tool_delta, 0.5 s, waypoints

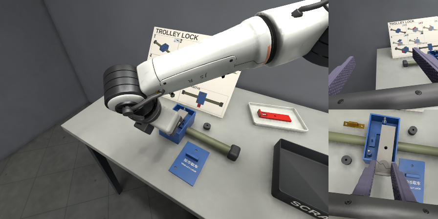R 12 358 301, 28 86 42, 83 0 -56, 33. L -430 197 253, 54 7 84, 84 -3 -54, 128. Base. Camera 1253, 0 68 73, 100 0 0

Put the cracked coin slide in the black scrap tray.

R550674520474500544492 L500501500 B500500500
